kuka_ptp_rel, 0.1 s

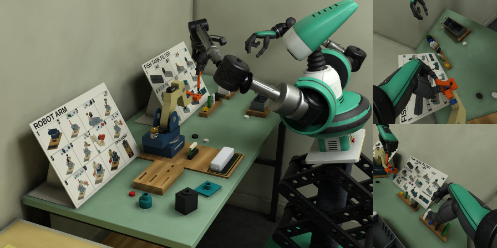R joints 118 111 -83 109 133 -59 -24, 449 -412 232, 26 45 -85, 85 31 42, 30, tips 15 24 125, 23 69 125, 6 70 125, -10 40 66, -22 39 60. L joints 135 31 -97 83 127 -70 -43, 551 21 256, 20 9 -98, 1 100 9, 7, tips 16 -30 124, 16 -60 125, 7 -45 63, -10 -43 56, -22 -42 51. Torso joints 145. Base. Camera -161 1858 910, 35 -84 -41, -92 -39 2

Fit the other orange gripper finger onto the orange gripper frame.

R: PTP_REL {A1 0.01, A2 -0.01, A3 -0.08, A4 -0.16, A5 0.10, A6 -0.04, A7 -0.16}
R: GRIP(30.6)
L: PTP_REL {A1 0.07, A2 -0.31, A3 -0.36, A4 -0.04, A5 0.09, A6 0.37, A7 0.04}
L: GRIP(0.0)
